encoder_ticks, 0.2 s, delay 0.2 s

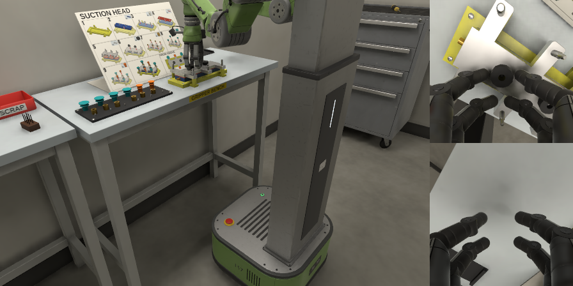R joints 4 -26 72 70 115 154 -19, 444 -223 954, 0 0 -100, -64 77 0, 33, tips 19 -24 147, 18 25 147, -18 24 147, -18 -24 147. L joints -21 -44 74 80 124 143 -92, 358 89 923, 0 0 -100, 54 -84 0, 31, tips 18 24 147, 18 -23 147, -18 -11 143, -18 12 143. Torso joints 765. Base. Camera -509 877 1258, 60 -62 -51, -72 -69 -2
2093,1753,2864,2839,3353,3801,1829,33,19,-24,147,18,25,147,-18,24,147,-18,-24,147,1804,1551,2889,2959,3455,3677,996,31,18,24,147,18,-23,147,-18,-11,143,-18,12,143,765,0,0,2048

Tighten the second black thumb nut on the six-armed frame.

2093,1752,2864,2840,3354,3800,1829,33,19,-24,147,18,25,147,-18,24,147,-18,-24,147,1799,1660,2774,3005,3383,3768,1539,33,18,25,147,18,-25,147,-18,-23,146,-18,23,147,765,0,0,2048
